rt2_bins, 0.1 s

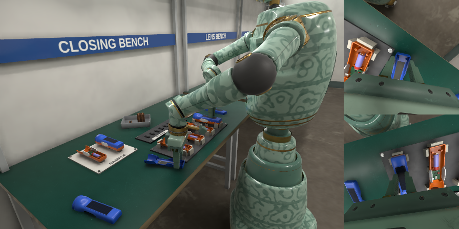R 318 -9 66, 0 1 -100, 36 93 1, 18. L 412 376 21, 5 -1 -100, 2 100 0, 36. Base. Camera 248 1013 452, 25 -90 -35, -97 -25 -5

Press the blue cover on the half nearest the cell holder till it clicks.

0 128 128 128 128 128 128 219 128 128 130 128 128 128 190 128 128 128
